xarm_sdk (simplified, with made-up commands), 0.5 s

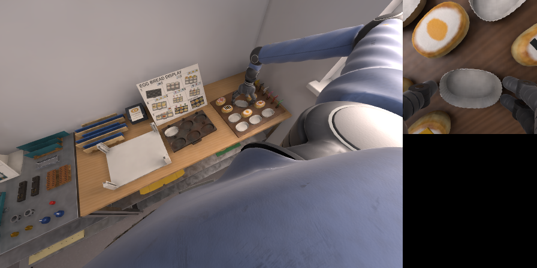R 590 -682 43, -1 0 -100, 70 71 -1, 100, tips 0 -62 177, 15 61 178, -15 60 178. Base. Head -31 60. Camera 114 -45 858, 43 -25 -87, -51 -86 0
arm.set_servo_cartesian([590.1, -681.9, 42.8, -179.5, -0.5, 135.3])
arm.set_gripper_position(561)
arm.move_thumb(0.0, -62.4, 176.8)
arm.move_index(15.2, 60.7, 178.5)
arm.move_middle(-15.2, 60.4, 178.0)
base.move(0.0, 0.0, 0.0)
head.move(-30.7, 60.1)

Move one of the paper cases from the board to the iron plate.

arm.set_servo_cartesian([589.1, -681.7, 43.7, -179.7, -0.3, 135.4])
arm.set_gripper_position(502)
arm.move_thumb(0.0, -58.4, 176.8)
arm.move_index(15.2, 55.7, 178.4)
arm.move_middle(-15.2, 55.4, 178.0)
base.move(0.0, 0.1, 0.0)
